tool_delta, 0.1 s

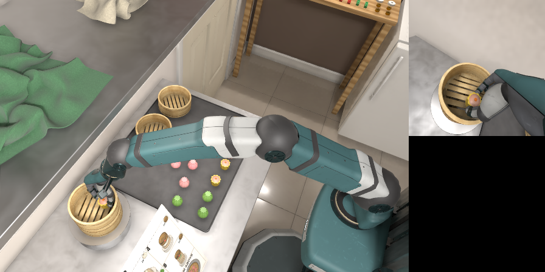R -236 871 385, 11 95 -30, -86 24 45, 17, tips 15 24 124, 15 69 125, 6 45 63. Base. Camera 1016, 5 81 59, 100 -7 0

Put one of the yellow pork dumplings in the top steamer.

R500500500500500500499t500499500i500501500m500500500 B500500500
